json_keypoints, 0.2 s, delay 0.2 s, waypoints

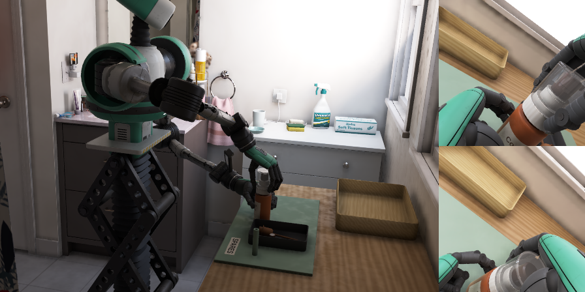R 440 -44 980, -1 1 -100, 100 5 -1, 40, tips 14 20 124, 22 75 125, 4 75 125, -12 68 122, -28 70 109. L 438 -38 914, 40 -86 -32, -91 -42 0, 45, tips 15 -17 124, 24 -77 126, 7 -77 125, -10 -43 56, -22 -42 51. Base. Camera 657 -1541 1529, -23 94 -27, 97 25 4
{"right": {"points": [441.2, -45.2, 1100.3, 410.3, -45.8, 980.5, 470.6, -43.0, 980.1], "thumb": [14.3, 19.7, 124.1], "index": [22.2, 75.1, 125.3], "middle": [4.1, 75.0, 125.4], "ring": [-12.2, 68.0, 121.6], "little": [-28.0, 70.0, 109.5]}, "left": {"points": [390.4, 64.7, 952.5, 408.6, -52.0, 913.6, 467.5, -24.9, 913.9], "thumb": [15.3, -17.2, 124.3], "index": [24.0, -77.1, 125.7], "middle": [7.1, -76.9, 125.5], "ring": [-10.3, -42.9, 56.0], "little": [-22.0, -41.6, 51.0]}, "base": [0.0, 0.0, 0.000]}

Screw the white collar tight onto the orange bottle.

{"right": {"points": [441.8, -43.8, 1100.1, 421.0, -33.9, 980.2, 461.8, -54.5, 980.1], "thumb": [18.5, 53.4, 113.3], "index": [20.5, 54.3, 120.2], "middle": [4.8, 62.4, 122.0], "ring": [-12.2, 68.8, 121.6], "little": [-27.9, 69.9, 109.4]}, "left": {"points": [391.1, 65.1, 952.2, 416.5, -48.2, 913.3, 460.8, -27.7, 913.1], "thumb": [17.7, -60.2, 108.3], "index": [21.9, -54.5, 119.9], "middle": [5.5, -56.2, 119.0], "ring": [-9.7, -41.7, 56.4], "little": [-21.3, -40.8, 51.6]}, "base": [0.6, -0.2, 0.001]}
